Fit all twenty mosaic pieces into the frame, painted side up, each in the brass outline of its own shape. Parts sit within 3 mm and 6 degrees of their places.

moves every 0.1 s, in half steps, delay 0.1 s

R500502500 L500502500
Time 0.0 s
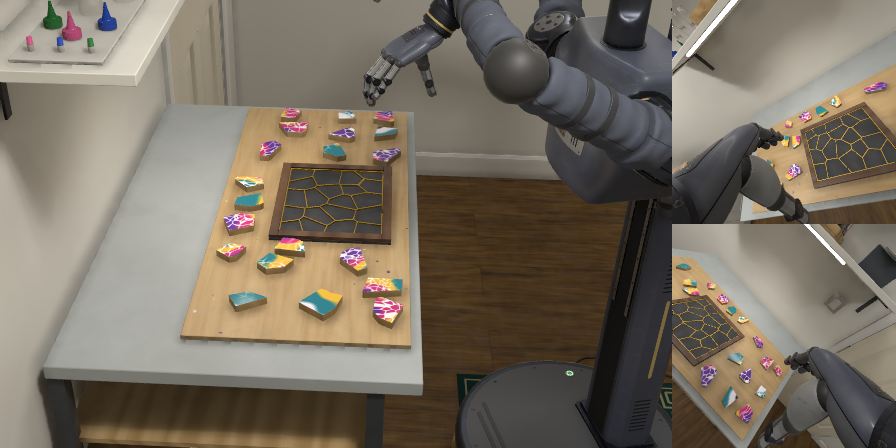C533 R540668749500600500402500482096t515488623i521606624m504606625r487607622l472604602e631657778 L532678644500600500598500518096t515512623i521394624m504394625r487393622l472396602e567635568

B500500503
B500500510
B500500521
R500502496 L500502496 B500500532
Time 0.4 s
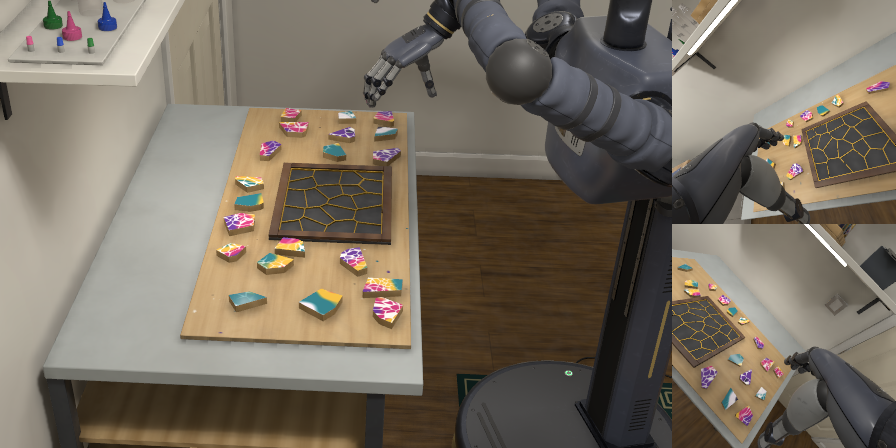C533 R538668748500600500402500480096t515488623i521606624m504606625r487607622l472604602e629657778 L532678643500600500598500520096t515512623i521394624m504394625r487393622l472396602e568635567

B500500542
B500500550
R500502498 L502502498 B500500558
B500500565
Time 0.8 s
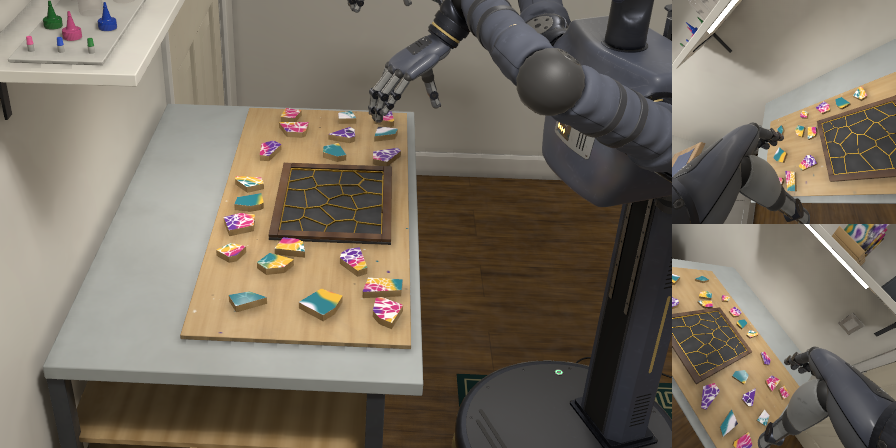C533 R526668733500600500405500468096t515488623i521606624m504606625r487607622l472604602e614657775 L534678628500600500595500532096t515512623i521394624m504394625r487393622l472396602e578635559

R500502498 B500500571
B500500575
B500500578
L502502498 B500500580
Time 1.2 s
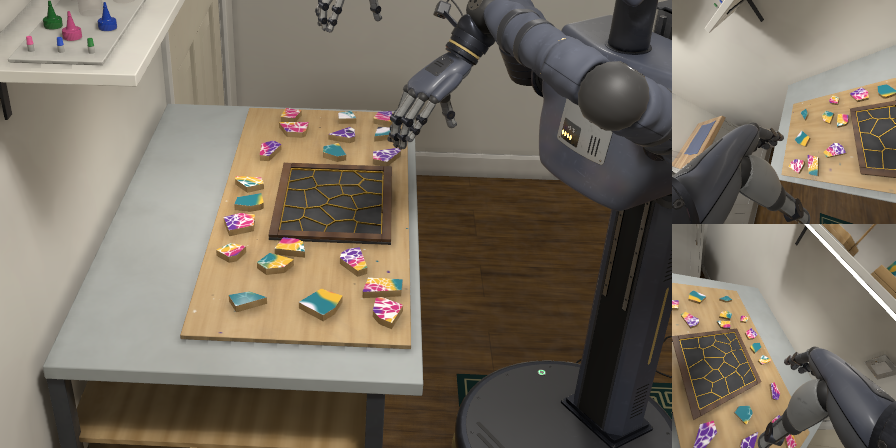C533 R510668705500600500415500448096t515488623i521606624m504606625r487607622l472604602e588657767 L541678605500600500585500552096t515512623i521394624m504394625r487393622l472396602e598635548

B500500582
B500500581
B500500579
B500500575
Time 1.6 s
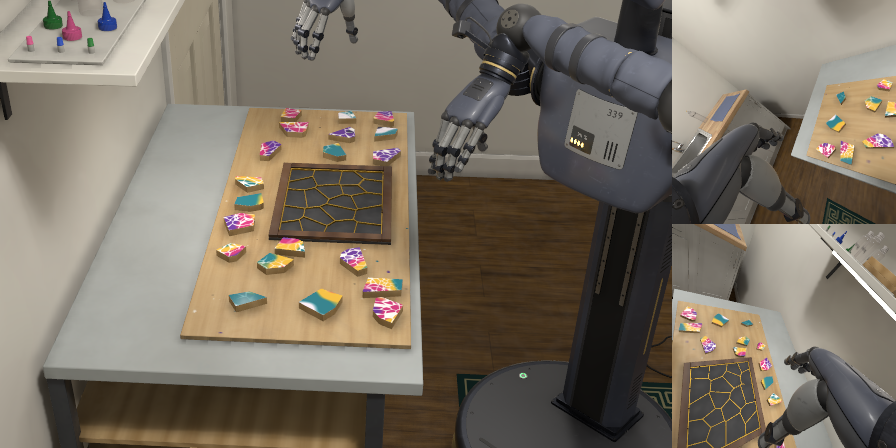C533 R500668672500600500429500429096t515488623i521606624m504606625r487607622l472604602e561657750 L554678581500600500571500571096t515512623i521394624m504394625r487393622l472396602e623635539

B500500570
B500500564
B500500557
B500500549
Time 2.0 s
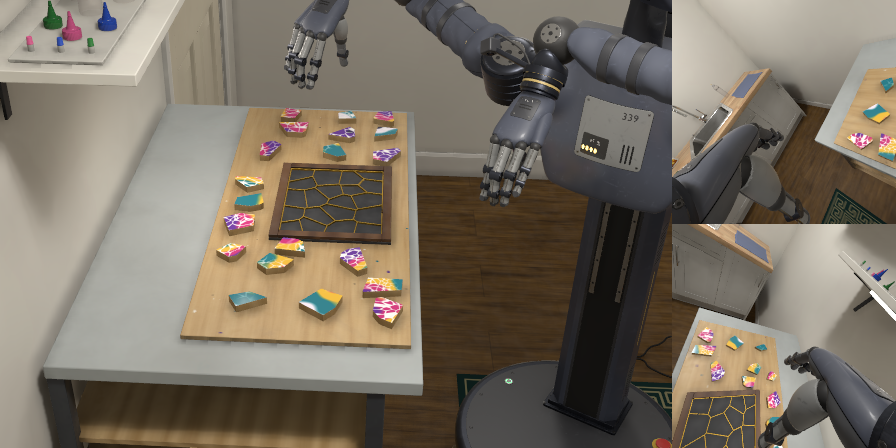C533 R498668642500600500445500416096t515488623i521606624m504606625r487607622l472604602e541657731 L569678565500600500555500584096t515512623i521394624m504394625r487393622l472396602e646635538

R500502502 L498502502 B500500540
B500500530
B500500520
R498502504 B500500510
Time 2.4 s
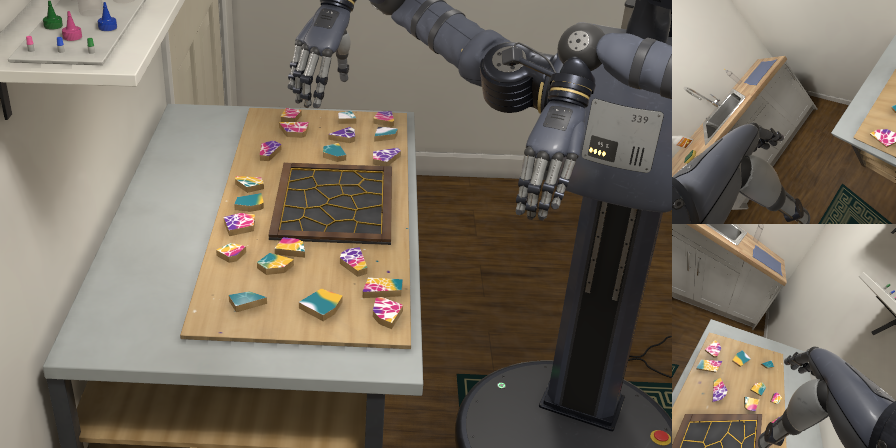C533 R500668627500600500455500411096t515488623i521606624m504606625r487607622l472604602e531657717 L579678557500600500545500589096t515512623i521394624m504394625r487393622l472396602e660635539

L498502502 B504500503
B515500499
B529500499
R497506490 B541500500
